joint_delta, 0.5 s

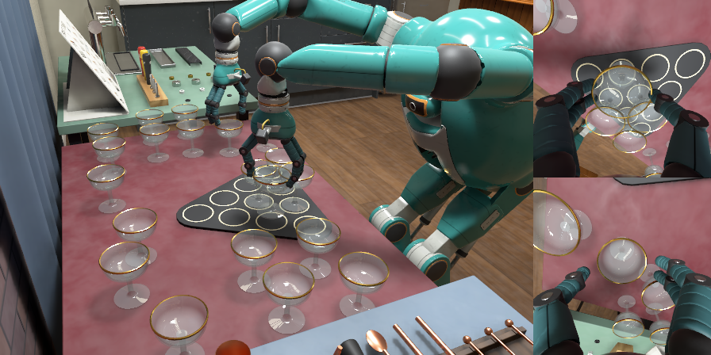R joints 131 58 -100 73 111 -80 9, 631 -201 842, 0 1 -100, 87 50 0, 91, tips 0 -55 145, 12 53 147, -12 54 147. L joints 126 55 -88 70 -76 87 2, 636 179 850, 0 -1 -100, 78 -62 0, 72, tips 0 46 145, 12 -43 147, -12 -43 146. Torso joints 326. Base. Camera 908 927 1290, -29 -82 -49, -95 32 1

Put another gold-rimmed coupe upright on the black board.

R483499499506491517503501t500499500i500500500m500501500 L487498494507494485504485t500491499i500507499m500509499 T501
